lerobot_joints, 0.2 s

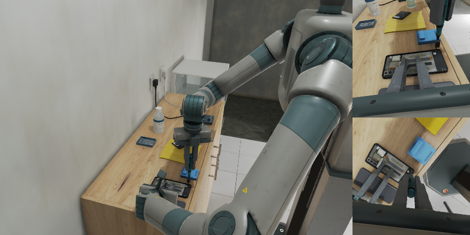R joints 47 1 -77 104 -131 108 155, 409 112 102, 0 0 -100, -90 -44 0, 14. L joints 31 50 -69 88 -54 44 -98, 480 154 19, 0 -87 -49, -100 0 0, 22. Torso joints 790. Base. Camera 283 878 726, 21 -86 -47, -97 -25 3
{"right_j1.pos": 46.9, "right_j2.pos": 1.2, "right_j3.pos": -77.2, "right_j4.pos": 104.4, "right_j5.pos": -131.4, "right_j6.pos": 108.3, "right_j7.pos": 155.0, "right_grip.pos": 11, "left_j1.pos": 31.2, "left_j2.pos": 49.7, "left_j3.pos": -68.7, "left_j4.pos": 88.2, "left_j5.pos": -53.8, "left_j6.pos": 44.0, "left_j7.pos": -98.0, "left_grip.pos": 17, "t1.pos": 789.6, "forward.pos": 0.0, "left.pos": 0.0, "turn_left.pos": 0.0}

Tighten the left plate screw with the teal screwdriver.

{"right_j1.pos": 53.5, "right_j2.pos": 2.4, "right_j3.pos": -84.5, "right_j4.pos": 104.4, "right_j5.pos": -125.3, "right_j6.pos": 101.5, "right_j7.pos": 133.1, "right_grip.pos": 0, "left_j1.pos": 31.1, "left_j2.pos": 49.4, "left_j3.pos": -69.0, "left_j4.pos": 87.6, "left_j5.pos": -54.1, "left_j6.pos": 43.9, "left_j7.pos": -98.1, "left_grip.pos": 17, "t1.pos": 792.5, "forward.pos": -0.1, "left.pos": 0.0, "turn_left.pos": 0.0}
